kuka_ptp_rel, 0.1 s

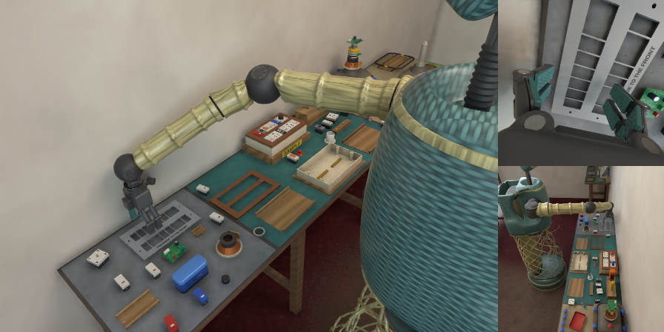R joints 89 2 62 59 -75 -66 -26, 876 132 43, -1 0 -100, -98 18 1, 95. Torso joints 718. Camera 63 655 933, 46 -65 -61, -84 -54 -6

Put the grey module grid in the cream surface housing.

PTP_REL {A1 -0.29, A2 -0.12, A3 -0.15, A4 -0.27, A5 -0.04, A6 0.23, A7 -0.10}
SET_torso({t1 2.8})
